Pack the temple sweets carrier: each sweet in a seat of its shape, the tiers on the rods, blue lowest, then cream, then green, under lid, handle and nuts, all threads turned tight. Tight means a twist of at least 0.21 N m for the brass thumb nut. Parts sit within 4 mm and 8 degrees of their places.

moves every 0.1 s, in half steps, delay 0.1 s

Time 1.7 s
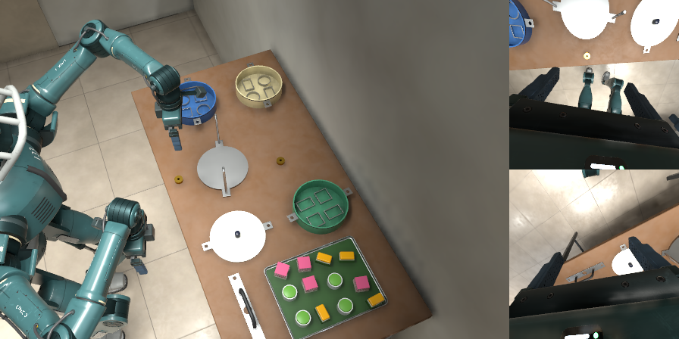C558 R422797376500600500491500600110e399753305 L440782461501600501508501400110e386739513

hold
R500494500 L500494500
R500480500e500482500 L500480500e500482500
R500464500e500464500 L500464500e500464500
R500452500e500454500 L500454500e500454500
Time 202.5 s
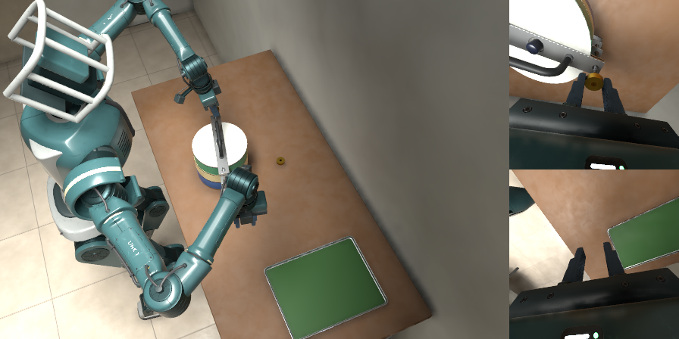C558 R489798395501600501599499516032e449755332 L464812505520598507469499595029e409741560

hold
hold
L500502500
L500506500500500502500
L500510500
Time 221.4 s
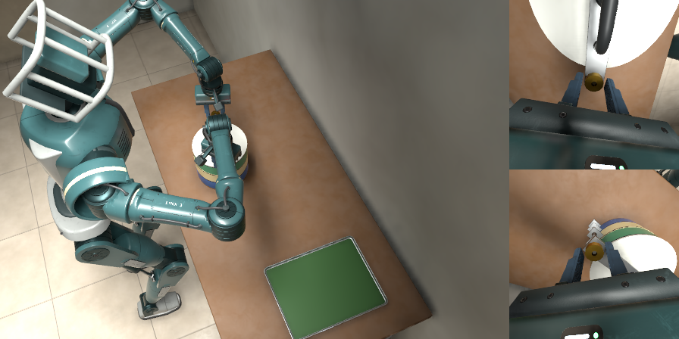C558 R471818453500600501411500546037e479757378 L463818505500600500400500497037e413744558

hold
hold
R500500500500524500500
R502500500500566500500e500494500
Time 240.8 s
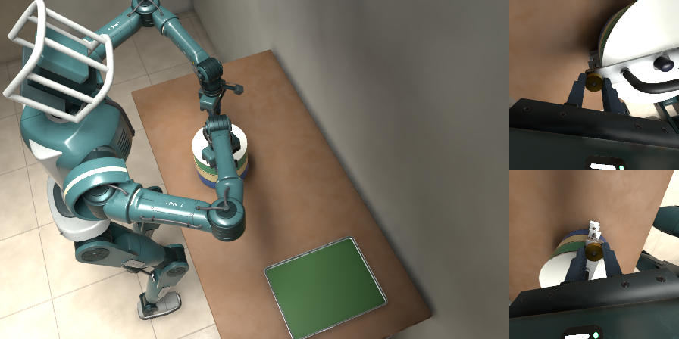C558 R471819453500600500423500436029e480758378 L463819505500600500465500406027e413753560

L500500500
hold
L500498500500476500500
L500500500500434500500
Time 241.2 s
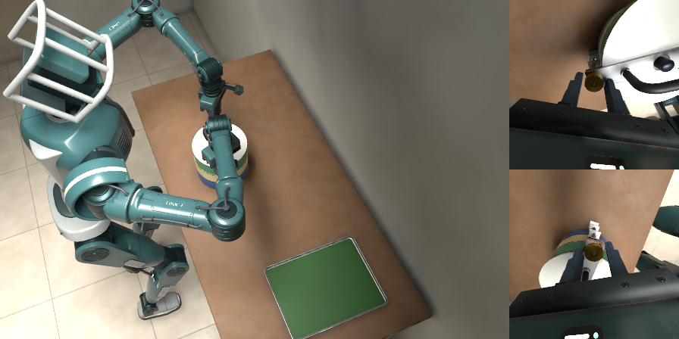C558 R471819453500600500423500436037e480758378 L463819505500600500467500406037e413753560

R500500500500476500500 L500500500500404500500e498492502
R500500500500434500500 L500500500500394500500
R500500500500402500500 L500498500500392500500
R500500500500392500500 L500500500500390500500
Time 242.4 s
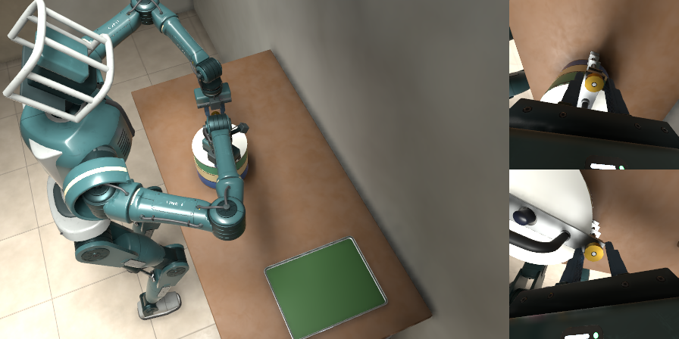C558 R471819453500600499584500445037e480758379 L463819505501600500594499533037e413750559

R500500500500390500500 L500500500500392500500
R500500500500392500500 L502502500500390500500
R500502500500392500500 L500502500500390502500
R502500500500392500500 L500498500500392500500
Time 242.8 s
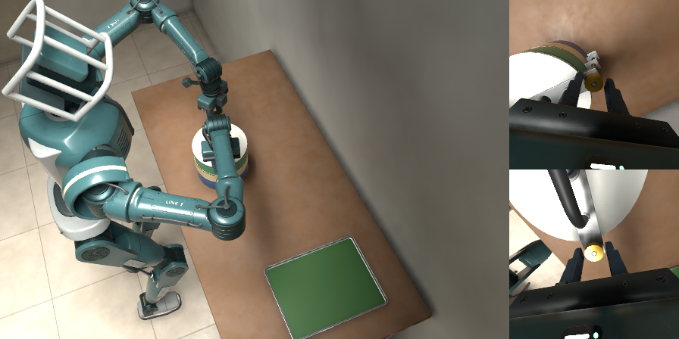C558 R471819453501600500598500521037e480757379 L463819505500600500543499590037e413749559

R500500500500392500500 L500498500500392500500e501492496
R500500500500392502500e500496500 L500500500500392500500
R500500500500390502500 L500500500500390500500
R500498500502390500500 L500498498500392500500
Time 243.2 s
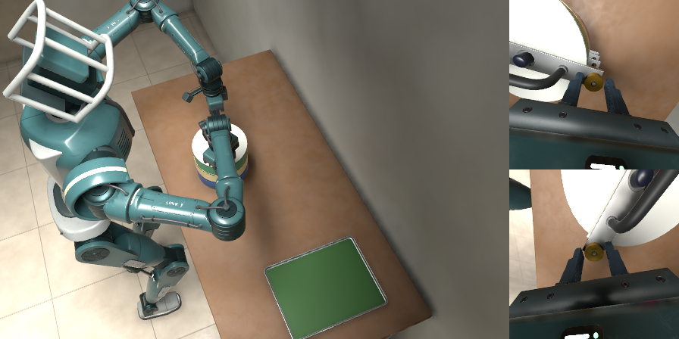C558 R471819453500600500554500584037e480757379 L463819505500600500467500594037e413747559

R500500500502392500500 L500500500500392502500
R500500500500392500500e500494500 L500500500500392502500
R500500500500392500500 L500500500500392500500
R500500500500392500500 L500500500500392500500e501486496
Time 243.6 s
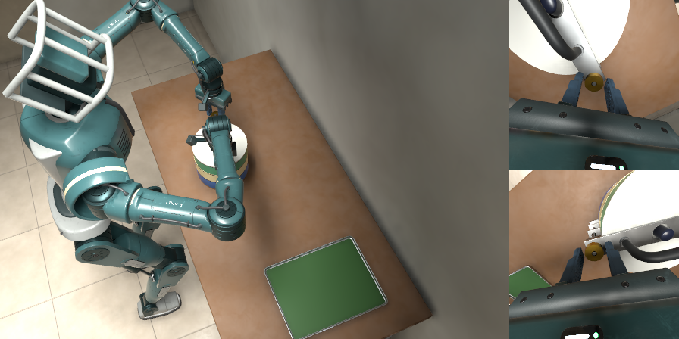C558 R471819453500600500479500598037e479757378 L463819505500600500410500544037e413747559

R500500500500390500500 L500500500500390502500
R500500500500390500500 L500500500500390502500
R500500500500392500500 L500500500502414500500
R500500500500392500500 L498500500502458500500
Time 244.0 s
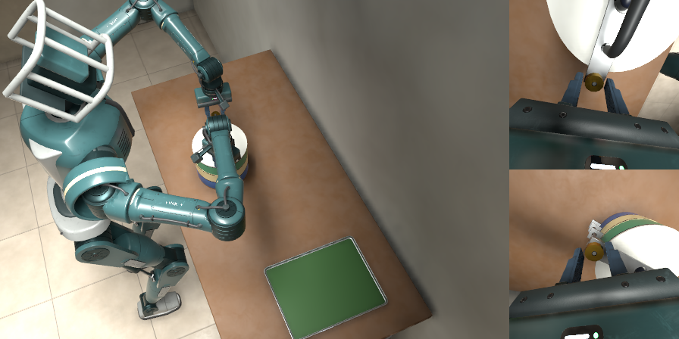C558 R471819453500600501416500554037e479757378 L463819505500600500405500468037e413745558

R500500500500414500500e500494498 L500500500500488500500
R500500500500456500500 L500500500
hold
hold
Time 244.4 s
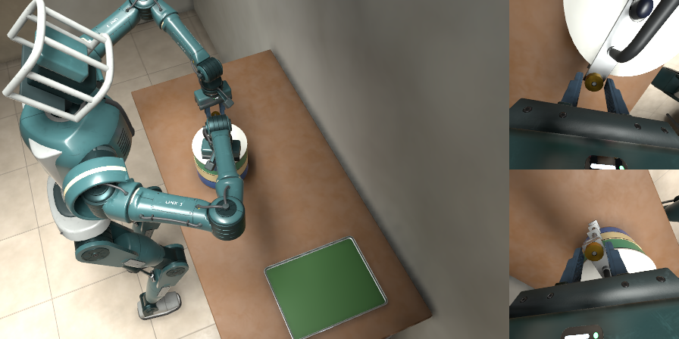C558 R471819453500600500400500509037e479756378 L463819505500600500409500458037e413744558

hold
R500500500500500500483 L500500500500500500483
hold
hold
hold
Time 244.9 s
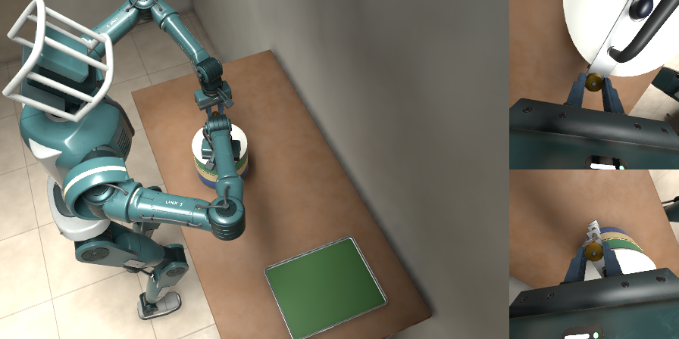C558 R471819453500600500400500509028e479756378 L463819505500600500409500458028e413744558

R500500500500524500500
R500500500500566500492 L500500500500502500492
R500500500500596500500 L500500500500524500500
R500500500500606500500 L500500500500564500500
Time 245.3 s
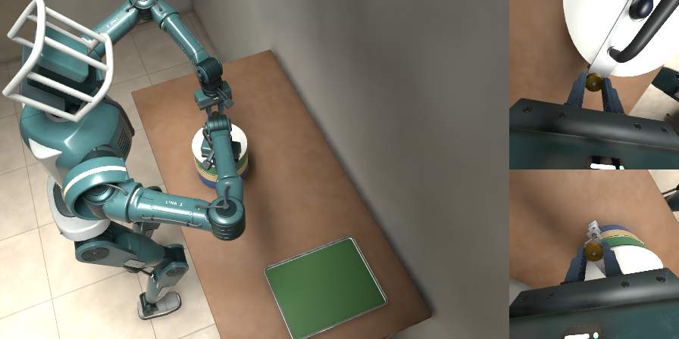C558 R471819453500600501404500529027e479756378 L463819505500600500409500458027e413744558

R500500500500608500500e500496500 L500500500500596500500e500506500
R502500500500610500500 L500500500500608500500
R502500500498610500500 L500500500500610500500
R502500498498610500500 L500500500500608500500
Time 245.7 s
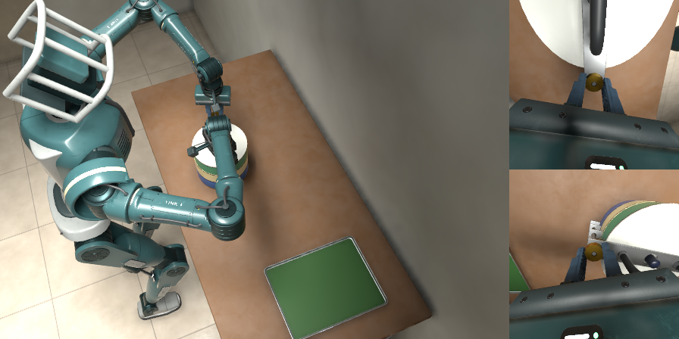C558 R471819453500600501452499588027e479756378 L463819505500600500401500516027e413745558

R502500498500608500500 L500500500500608500500
R502500498498610500500 L500500500500610500500
R502500498498610500500e502496502 L500500500498610500500e497504504
R502500498498610500500 L500500500498608500500
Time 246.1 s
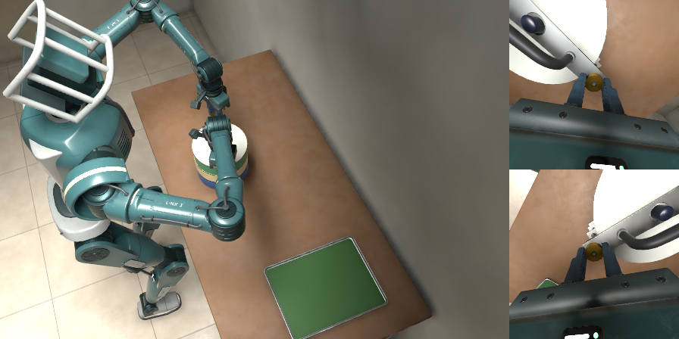C558 R471819453500600500528499596027e479757378 L463819505500600501441499581027e413747558

R500500498498608500500 L500500500498608498500
R500500498498610500500 L500500500498608498500
R500500498498610500500 L500500500498608500500
R500500498498608500500e502496502 L500500500500610500500e500502500
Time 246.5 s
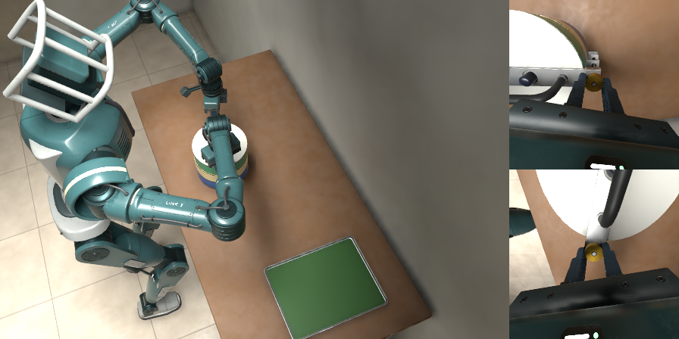C558 R471819453500600500588499548027e479757378 L463819505500600501515499599027e413749559

R500500498498608500500 L500500500498610500500
R500500498498608500500 L500500500498608500500
R500500498498610500500 L500500500498608500500
R500500498498610502500e500498502 L500500500498608500500e500500500
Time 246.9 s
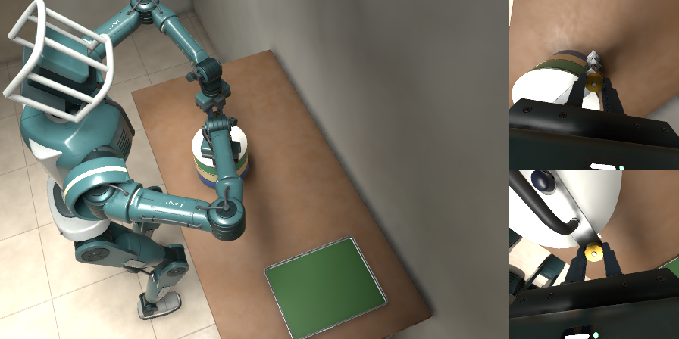C558 R471819453501600500596500472027e480757379 L463819505500600500581500559027e413750559

R500500498498608502500 L500500500498608500500
R500500498498608500500 L500500500500610500500
R500500498498610500500 L500500500500608500500
R500500498498610500500 L500500500498608500500
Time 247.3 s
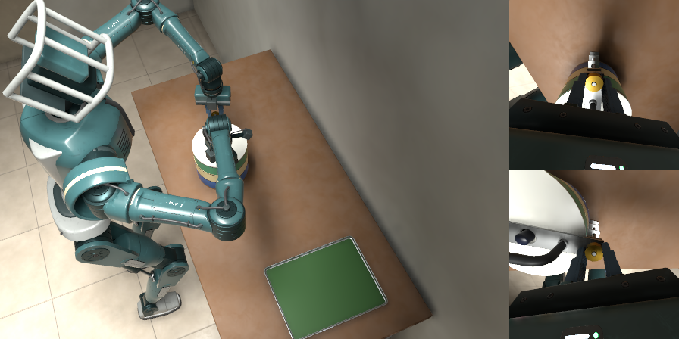C558 R471819453500600500548500412027e480758379 L463819505500600500599500485027e413750559

R500500498498610500500e502498500 L500500500498610500500
R500500498498608500500 L500500500498608498500
R500500498498608500500 L500500500498608498500
R500500498498610500500e502500500 L500500500498610498500
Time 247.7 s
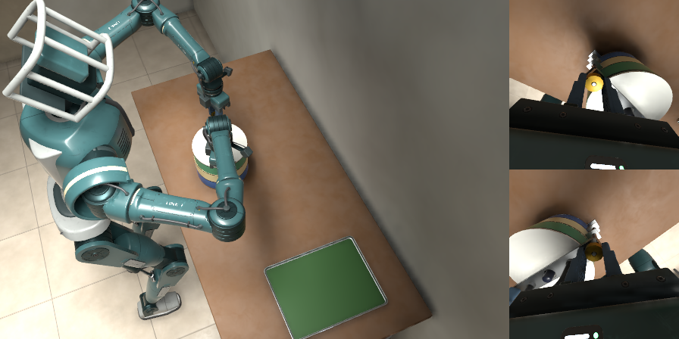C558 R471819453500600500472500404027e479758378 L463819505500600500559500420027e413752560

R500500498498586502500 L498500500500598500500
R500500498498544502500 L498500500500578500500e498496502
L498500500500552500500
hold
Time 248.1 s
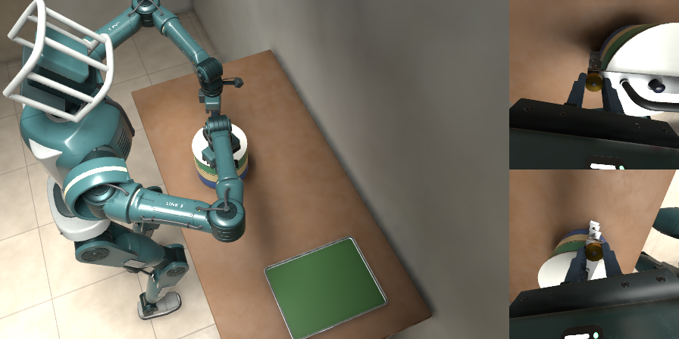C558 R471819453500600501424500435027e479758378 L463819505500600500495500400027e413752560

L498500500500506500500
hold
hold
R500500500500500500510
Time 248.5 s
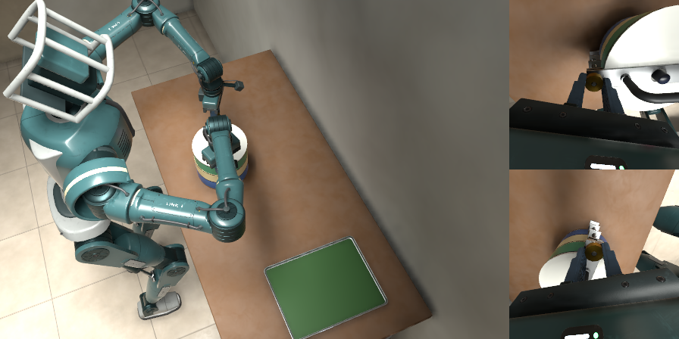C558 R471819453500600501423500436027e479759378 L463819505500600500484500401027e413752560

hold
hold
hold
R500500500498476500500
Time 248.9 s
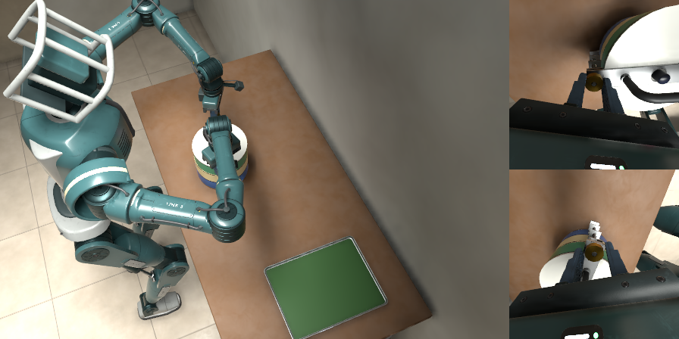C558 R471819453500600501423500436037e479759378 L463819505500600500484500401027e413752560

R500500500500434500500
R500500500500402500500e500492502
R498500500500392500500
R500500500500392500500
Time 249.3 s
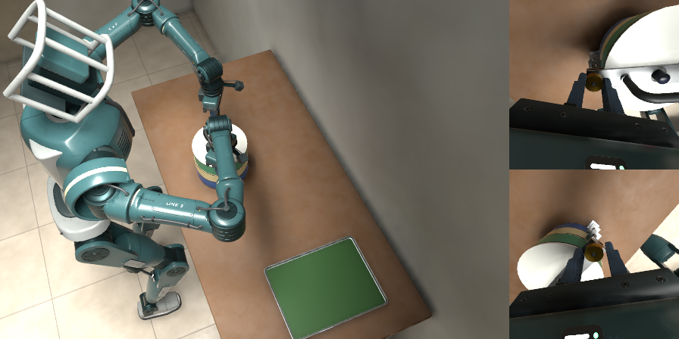C558 R471819453500600500463500407037e479758378 L463819505500600500484500401027e413752560

R500500500500392500500
R500498500500392500500
R498500500500390500500
R500500500500390500500e500492502
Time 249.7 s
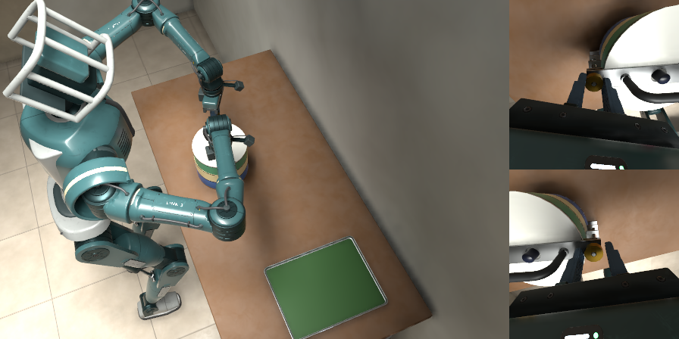C558 R471819453500600499539500408037e480758379 L463819505500600500484500401027e413752560

R500500500500392500500
R500498500500392500500
R500500500500392502500
R500500500500414502500
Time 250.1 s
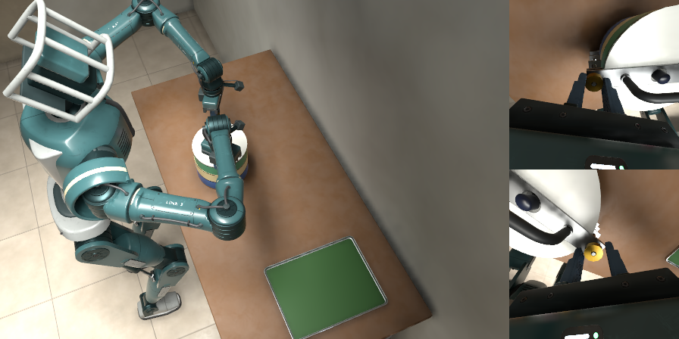C558 R471819453501600499593499463037e480757379 L463819505500600500484500401027e413752560

R500500500502456500500
hold
R500498500500500500500
hold
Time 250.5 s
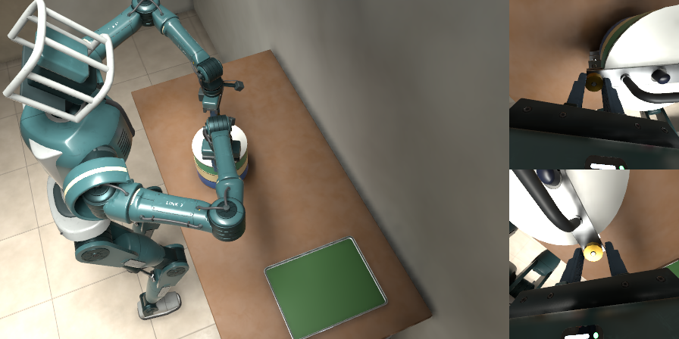C558 R471819453500600500600500491037e479757378 L463819505500600500484500401027e413752560

hold
R500500500500500500483
hold
hold
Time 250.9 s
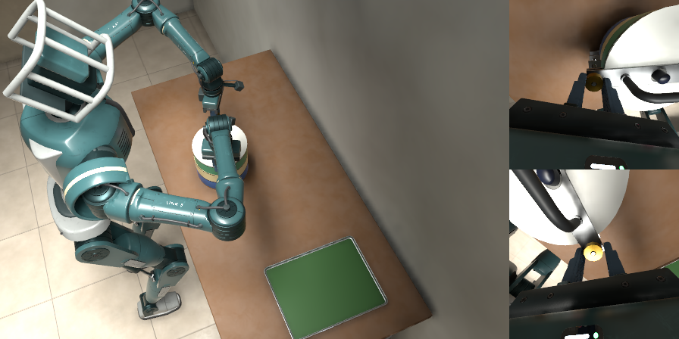C558 R471819453500600500600500491029e480757379 L463819505500600500484500401027e413752560

hold
R502500500500508498500 L498500500500514500500
R502500500500520498492 L498500500500540500500
R502500500500534500500 L498500500500558500500
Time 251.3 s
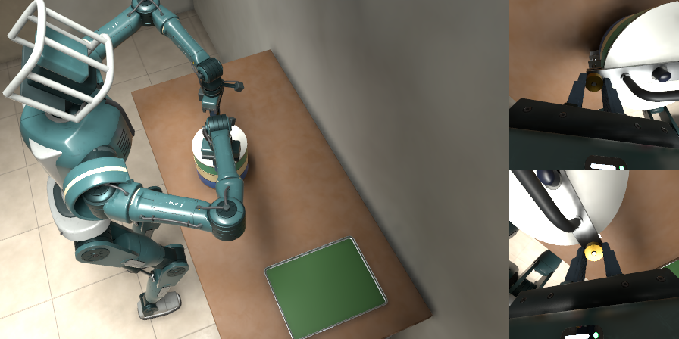C558 R471819453500600500599500488027e480757379 L463819505500600500477500403027e413752560

R502500500500546500500 L498500500500560500500
R502500500500544498500 L500500500500548500500
hold
R502500500500508500500 L500500500500508500500
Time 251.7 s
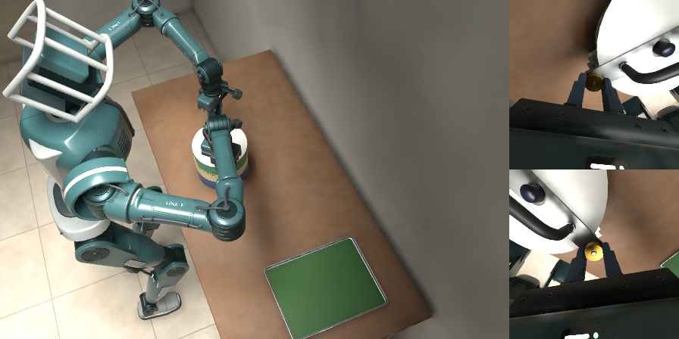C558 R471819453500600500592500461027e480758379 L463819505500600500444500417027e413753560

hold
hold
L500500500500502500510
hold
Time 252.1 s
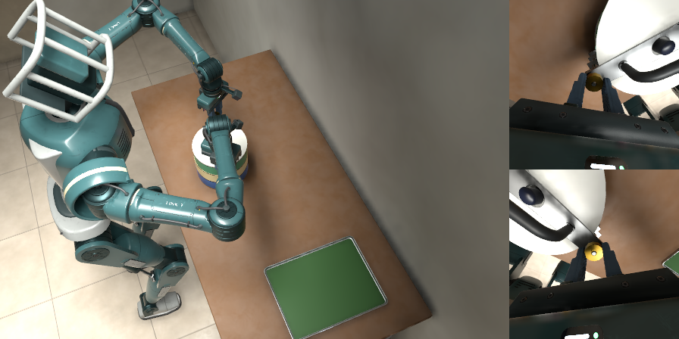C558 R471819453500600500592500461027e480758379 L463819505500600500443500418027e413753560

hold
L500500500
L500500500500476500500
L500500502500434500500
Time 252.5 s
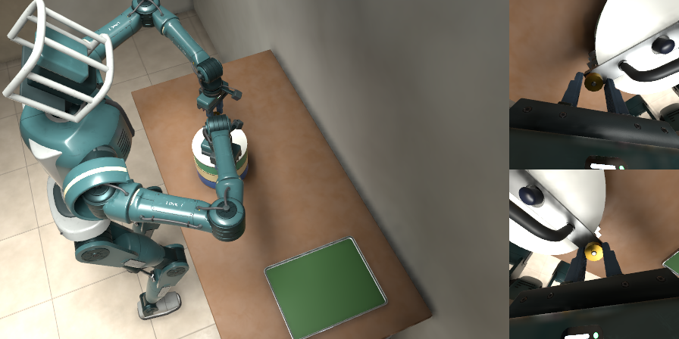C558 R471819453500600500592500460027e480758379 L463819505500600500444500417037e413753560

L500500502500404500500
L500500500500392500500e498492502
L502500500500392500500
L502500500500392500500
